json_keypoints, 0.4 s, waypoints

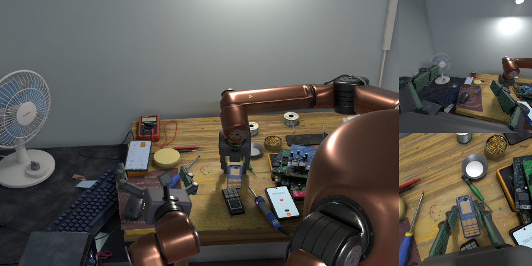R 650 -216 25, 26 -32 -91, -78 -62 0, 46. L 532 237 347, 84 -53 -7, -53 -81 -27, 138. Camera -336 994 1230, 56 -60 -57, -74 -67 -2
{"right": {"points": [619.0, -177.2, 134.0, 675.8, -195.5, 24.8, 624.1, -236.6, 24.7]}, "left": {"points": [430.4, 300.4, 355.3, 490.0, 173.0, 325.9, 573.5, 300.3, 368.4]}}

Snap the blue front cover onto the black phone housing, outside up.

{"right": {"points": [621.9, -186.9, 189.5, 669.6, -195.3, 75.9, 623.8, -231.6, 74.4]}, "left": {"points": [427.8, 285.6, 365.2, 495.1, 174.0, 342.1, 557.8, 261.4, 372.0]}}
